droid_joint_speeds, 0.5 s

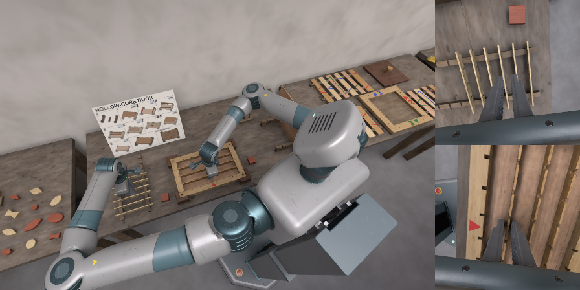R joints 77 -1 -106 108 72 -80 37, 393 116 866, 0 0 -100, 97 -26 0, 14. L joints 71 74 -83 110 81 -81 -69, 505 478 943, 0 0 -100, -97 26 0, 14. Torso joints 787. Base. Camera 15 349 1904, 42 -31 -85, -57 -82 2

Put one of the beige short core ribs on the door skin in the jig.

[0.18, 0.19, 0.12, 0.26, 0.17, -0.08, 0.02, 0.89, -0.06, -0.03, 0.00, -0.34, 0.02, 0.09, -0.30, 0.81, 0.000, 0.000, 0.000, 0.000]
